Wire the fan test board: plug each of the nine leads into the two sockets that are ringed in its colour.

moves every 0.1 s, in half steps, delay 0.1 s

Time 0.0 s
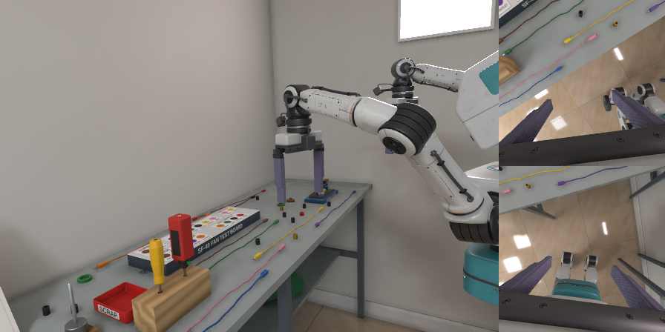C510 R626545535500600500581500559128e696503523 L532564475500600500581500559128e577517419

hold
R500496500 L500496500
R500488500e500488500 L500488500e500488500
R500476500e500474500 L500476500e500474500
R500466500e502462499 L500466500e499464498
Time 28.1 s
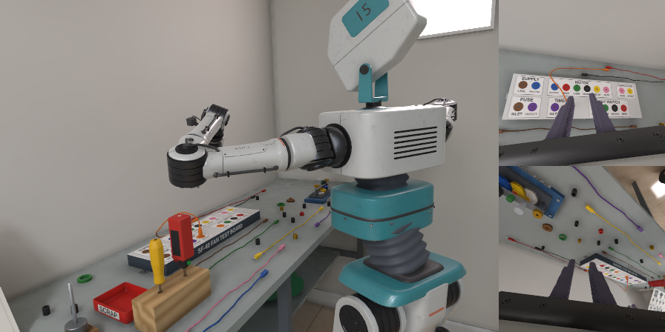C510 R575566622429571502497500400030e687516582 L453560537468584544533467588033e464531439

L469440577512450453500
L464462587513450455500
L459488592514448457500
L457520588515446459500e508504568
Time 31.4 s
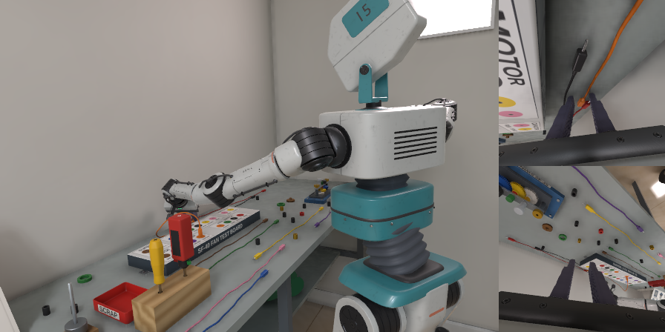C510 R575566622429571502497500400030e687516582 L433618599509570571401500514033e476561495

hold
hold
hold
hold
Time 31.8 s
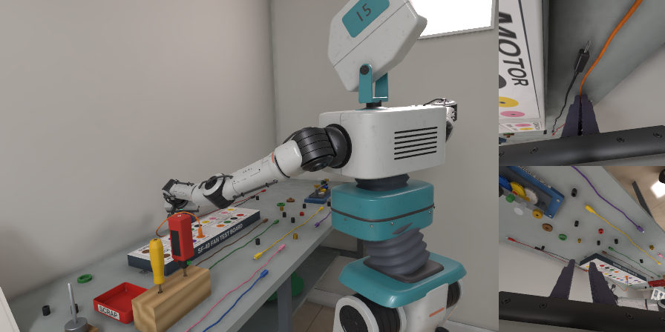C510 R575566622429571502497500400030e687516582 L433618599510570571401500514003e476561495

hold
L493498488
L486496476
L482494466
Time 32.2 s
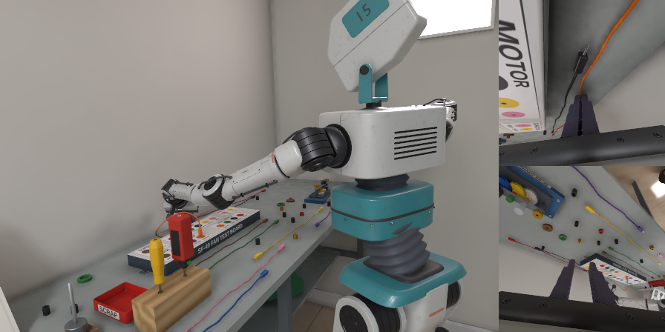C510 R575566622429571502497500400030e687516582 L431617596509571570401500514003e475561492

L483494464
L487498470
L491502477499502498521
L495500487
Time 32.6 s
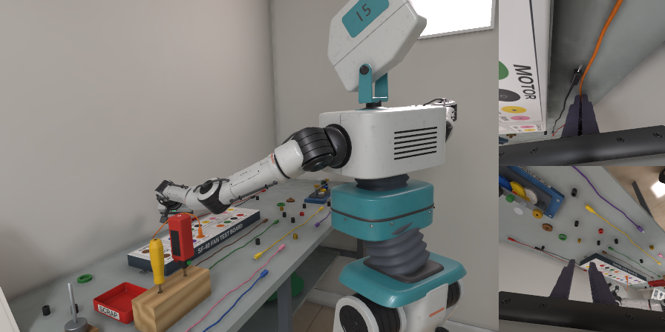C510 R575566622429571502497500400030e687516582 L429617590510571570401500514003e473562487

L498500497500500500500
hold
L500500500
hold
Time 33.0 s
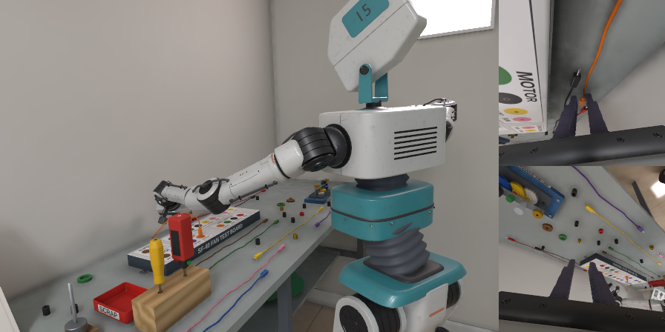C510 R575566622429571502497500400030e687516582 L428617589510571570401500514024e472562487

hold
hold
L502502515
L504504530
L503502533
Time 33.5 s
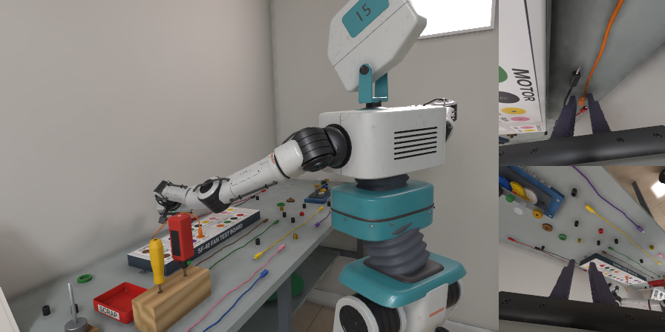C510 R575566622429571502497500400030e687516582 L429617592510571570401500514024e474561491

L503504524
L500504512
L499504503
L501504502500500500476
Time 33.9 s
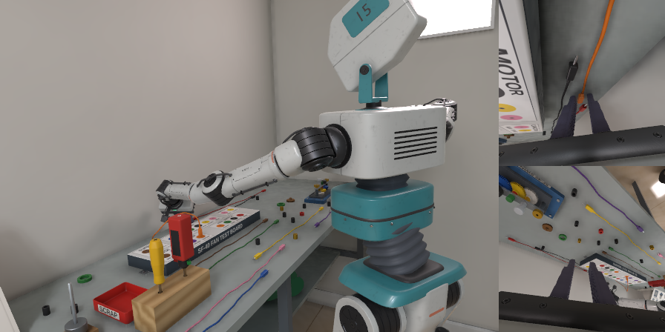C510 R575566622429571502497500400030e687516582 L429618595510571570401500514024e475559496

hold
hold
hold
hold
hold
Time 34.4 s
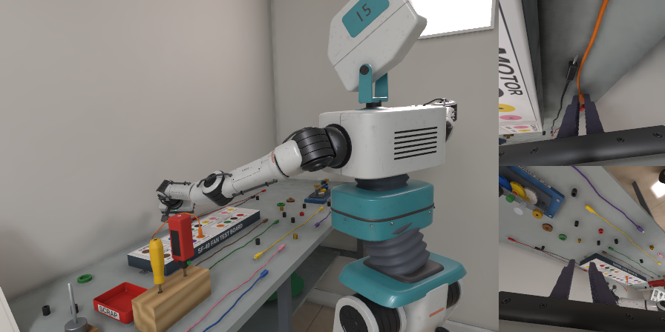C510 R575566622429571502497500400030e687516582 L429618595510571570401500514011e475559496

hold
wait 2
L502482492
L506458483498502501500e477500451
L510428473495512508500
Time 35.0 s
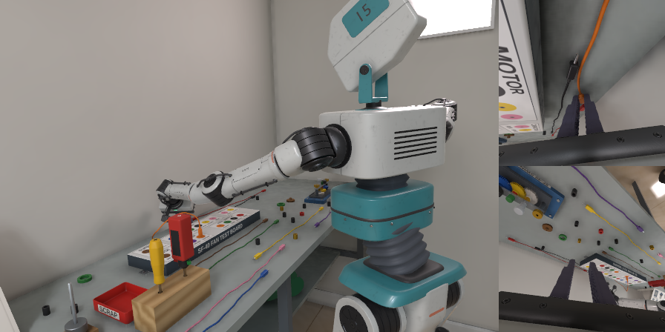C510 R575566622429571502497500400030e687516582 L429616595510571570401500514011e474560494

L514410468493524516500
L511412472488538526500
L510426478481550535500
L511436484479554538500
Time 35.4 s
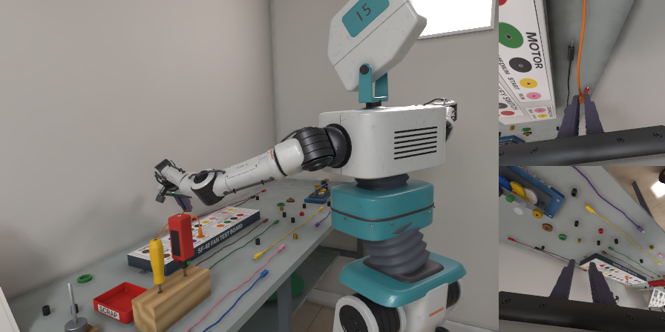C510 R575566622429571502497500400030e687516582 L431599589512576564406489531011e469554486

L514438485480554540500
L521440485481554542500
L531442486481552542500
L542448489482550544500
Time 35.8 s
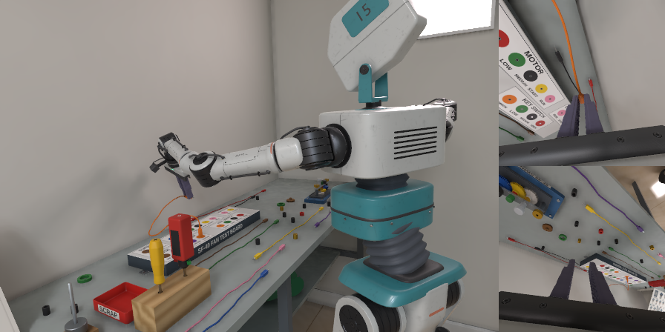C510 R575566622429571502497500400030e687516582 L435585585509588546433471569011e468542492

L549456489482550544500e496474500
L557466487482550544500e495480496
L563474481483550545500e494488490
L561482466482548548500
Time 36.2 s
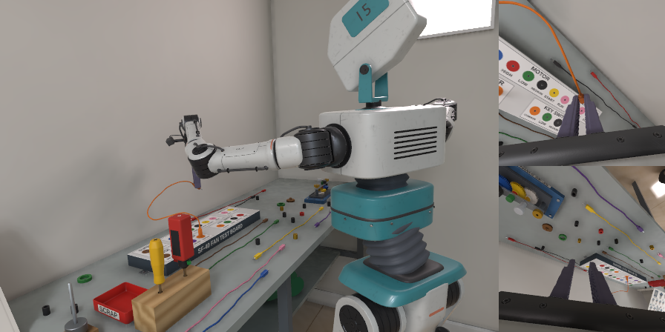C510 R575566622429571502497500400030e687516582 L447574582490594531482467593011e467537491

L555486451485544549500
L547494439486542550500
L543504432486540550500
L538520435489536548500
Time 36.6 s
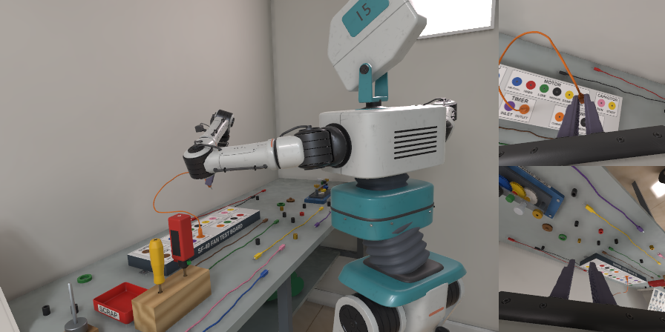C510 R575566622429571502497500400030e687516582 L459572570462588529526480594011e463537481

L534540444492530545500
L526566459495522538500e497520472
L520584474498516532500
L512588486499510517500
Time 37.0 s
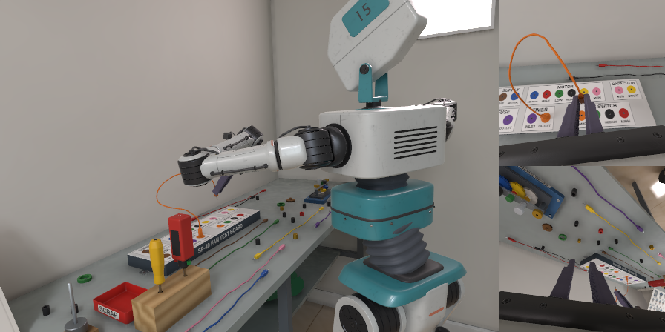C510 R575566622429571502497500400030e687516582 L466583559442574535549497587011e462542474

L507580491500504504500
L502564496
L500544500
L500522500
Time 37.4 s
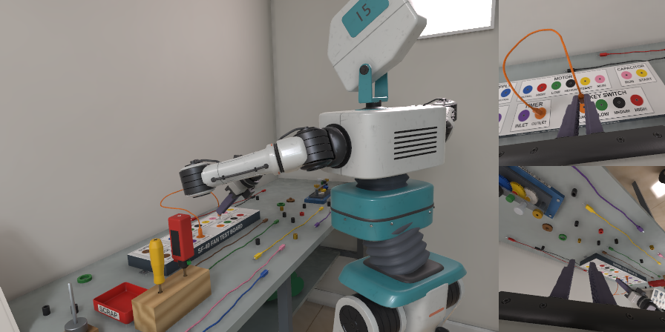C510 R575566622429571502497500400030e687516582 L467599558439571537552500586011e464548473

hold
hold
hold
hold
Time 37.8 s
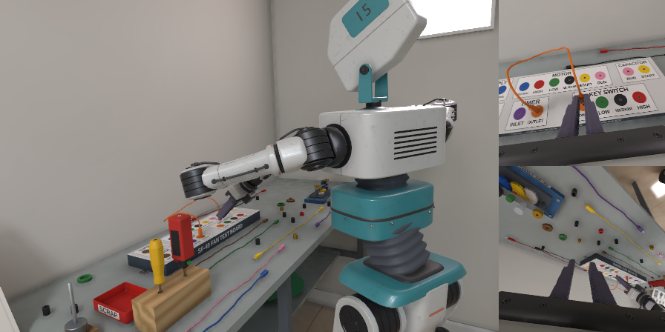C510 R575566622429571502497500400030e687516582 L467600558440571537552500586011e464549472

hold
hold
hold
L500506500
